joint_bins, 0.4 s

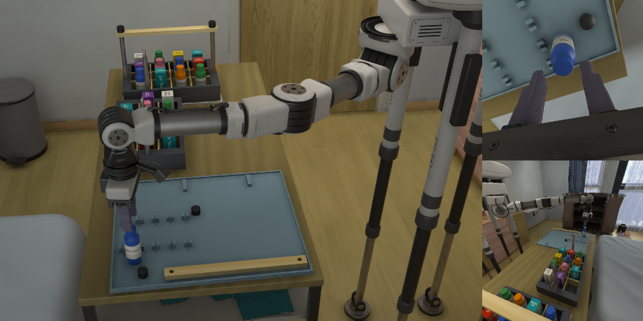R joints -46 95 90 38 -93 -95 17, 864 318 130, 0 0 -100, 15 99 0, 37. Torso joints 628. Base. Camera 747 1297 959, -10 -81 -58, -99 12 0

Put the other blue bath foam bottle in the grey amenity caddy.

128 126 128 129 129 129 128 85 128 128 128 128
